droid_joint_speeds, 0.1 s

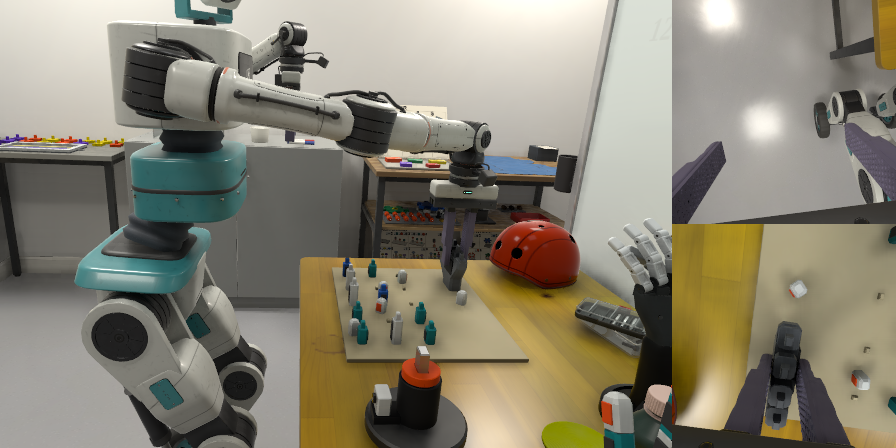R joints 80 0 -87 42 -99 85 -49, 587 -31 73, -1 0 -100, -100 -2 1, 26. L joints 107 102 -74 139 -66 113 -138, 220 380 275, 0 0 -100, 0 -100 0, 128. Torso joints 331. Base. Camera 265 -973 432, 7 95 -29, 100 -5 5

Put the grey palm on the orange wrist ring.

[0.18, 0.06, 0.06, 0.15, 0.08, 0.19, 0.07, 1.00, 0.00, 0.00, 0.00, 0.00, 0.00, 0.00, 0.00, 0.00, 0.000, 0.000, 0.000, 0.00]
